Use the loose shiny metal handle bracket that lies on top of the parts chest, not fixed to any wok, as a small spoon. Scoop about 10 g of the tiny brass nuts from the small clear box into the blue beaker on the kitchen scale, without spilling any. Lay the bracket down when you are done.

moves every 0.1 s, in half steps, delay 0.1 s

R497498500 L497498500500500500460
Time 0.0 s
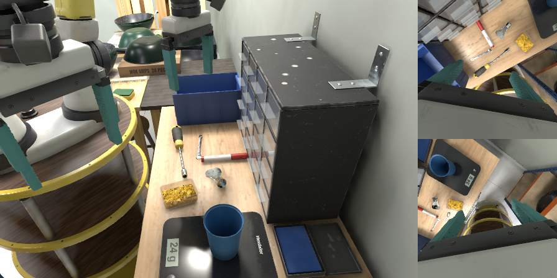C536 R453562319500600500434500425110e376478359 L489571405500600500434500425110e422472453

L500504497498500499460
L503514490497502498460
L509536474496506495460
L514558456493508490463
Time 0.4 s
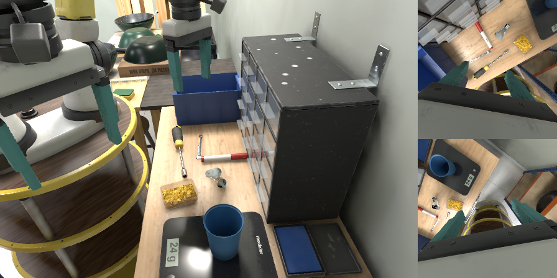C536 R453562319500600500434500425110e376478359 L490575402502600498432500427070e424473452

L521578439489512487500
L526594425485514487500
L526606418483516486500
L527608416482516484500
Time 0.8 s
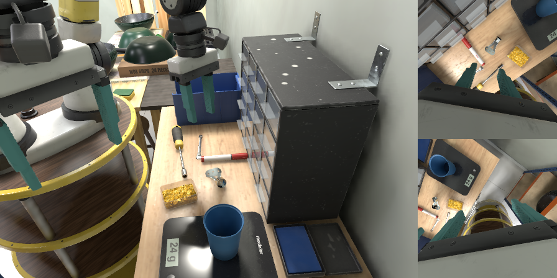C536 R453562319500600500434500425110e376478359 L496595386510599488425500434049e436476442

L524598424482514484500
L521584436485512487500
L514560453488510489500
L508536471492506494500
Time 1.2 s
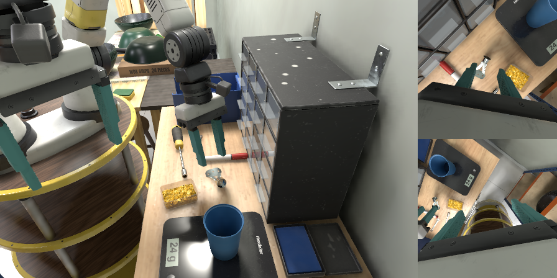C536 R453562319500600500434500425110e376478359 L501614372517596477419500441049e448482431

L502516487495502497500
L501506496
L498500499
hold
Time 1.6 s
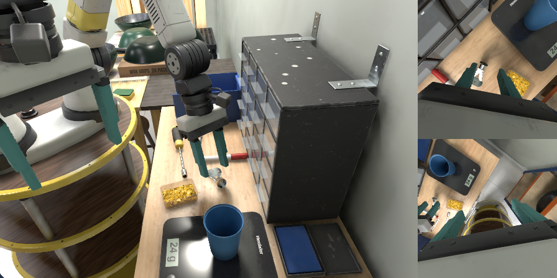C536 R453562319500600500434500425110e376478359 L501616370518595475419500442049e450484429

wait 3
L498496503
hold
hold
L497500500500502500500
L500502500500506500500
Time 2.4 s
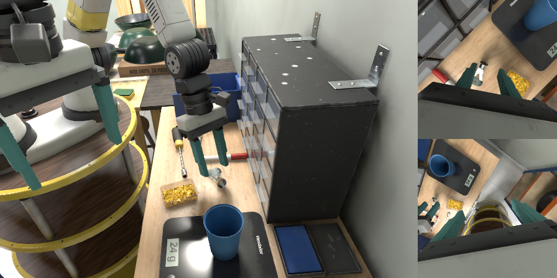C536 R453562319500600500434500425110e376478359 L501616371518595475419500442049e450483430

L503506500500508500500
L504514501500516500500
L507522500500524500500
L510528503500526500500
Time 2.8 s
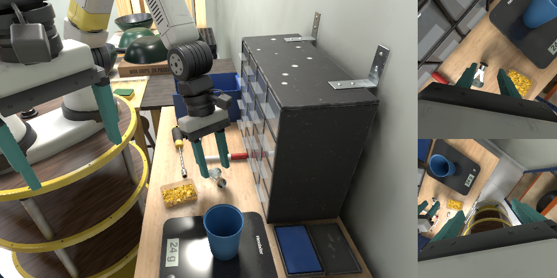C536 R453562319500600500434500425110e376478359 L502618370515595474413500450049e455486432

L509530501498524499500
L504530501498520499500
L502526501500512500500
L500520500500506500500
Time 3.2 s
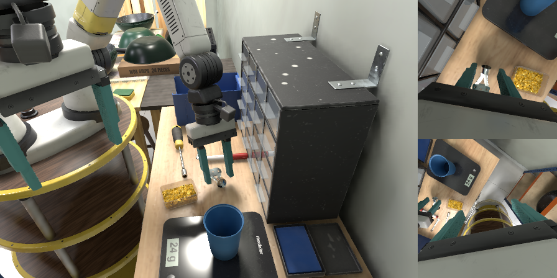C536 R453562319500600500434500425110e376478359 L504625370511595471406500465049e463491433

L499514502
L499508502
L499504502
hold
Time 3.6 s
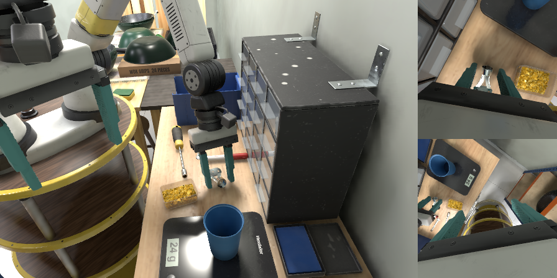C536 R453562319500600500434500425110e376478359 L504628371510595471406500466049e465493433

L497500500
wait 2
L499498502500500500460
L499498502500500500460
L497498500500500500460
